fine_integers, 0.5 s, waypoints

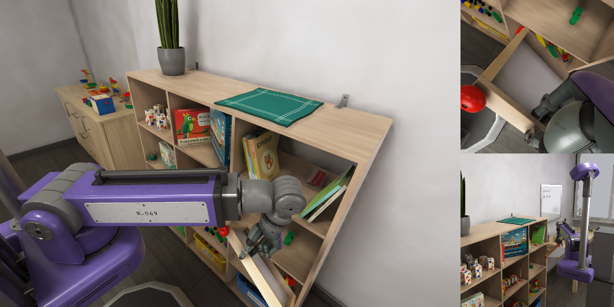R 309 -326 340, -67 21 -71, 73 0 -69, 1, tips 14 40 122, 24 56 121, 6 57 123, -8 29 63, -17 31 56. Camera 33 -503 865, 63 56 -54, 67 -74 3
30855,-32562,34048,-17815,-16391,5013,147,1381,3988,12173,2373,5552,12136,569,5718,12254,-750,2871,6347,-1693,3096,5622

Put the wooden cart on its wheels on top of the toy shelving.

30589,-34843,44550,-20267,-16477,3625,0,2349,8183,9195,1859,3357,11151,405,3408,10852,-783,2841,6289,-1676,3098,5673
